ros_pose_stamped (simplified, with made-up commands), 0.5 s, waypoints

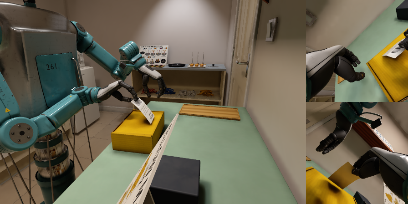R 430 18 952, 87 -5 -50, 50 0 87, 0, tips 15 42 124, 21 52 125, 4 53 125. L 484 140 936, 3 0 -100, -100 5 -3, 30, tips 15 -24 124, 21 -69 125, 4 -69 125. Base. Camera 639 -614 1162, -20 93 -32, 98 20 -3
right_pose: {position: {x: 0.4296, y: 0.0175, z: 0.9519}, orientation: {x: 0.621, y: 0.602, z: 0.339, w: 0.369}}
right_gripper: {position: 0.0000}
right_thumb: {thumb_x: 0.0151, thumb_y: 0.0421, thumb_z: 0.1236}
right_index: {index_x: 0.0207, index_y: 0.0525, index_z: 0.1253}
right_middle: {middle_x: 0.0040, middle_y: 0.0530, middle_z: 0.1254}
left_pose: {position: {x: 0.4838, y: 0.1399, z: 0.9358}, orientation: {x: -0.691, y: 0.723, z: -0.009, w: 0.012}}
left_gripper: {position: 0.0298}
left_thumb: {thumb_x: 0.0150, thumb_y: -0.0242, thumb_z: 0.1239}
left_index: {index_x: 0.0207, index_y: -0.0689, index_z: 0.1254}
left_middle: {middle_x: 0.0042, middle_y: -0.0691, middle_z: 0.1249}
base: {forward: 0.0000, left: 0.0000, turn_left: 0.000}

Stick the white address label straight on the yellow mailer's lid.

right_pose: {position: {x: 0.4212, y: 0.0193, z: 0.9168}, orientation: {x: 0.635, y: 0.587, z: 0.327, w: 0.380}}
right_thumb: {thumb_x: 0.0170, thumb_y: 0.0555, thumb_z: 0.1185}
right_index: {index_x: 0.0201, index_y: 0.0432, index_z: 0.1215}
right_middle: {middle_x: 0.0044, middle_y: 0.0488, middle_z: 0.1233}
left_pose: {position: {x: 0.4838, y: 0.1377, z: 0.9347}, orientation: {x: -0.688, y: 0.726, z: -0.009, w: 0.012}}
left_gripper: {position: 0.0300}
left_thumb: {thumb_x: 0.0152, thumb_y: -0.0241, thumb_z: 0.1239}
left_index: {index_x: 0.0207, index_y: -0.0688, index_z: 0.1254}
left_middle: {middle_x: 0.0042, middle_y: -0.0697, middle_z: 0.1253}
base: {forward: 0.0002, left: 0.0000, turn_left: 0.000}
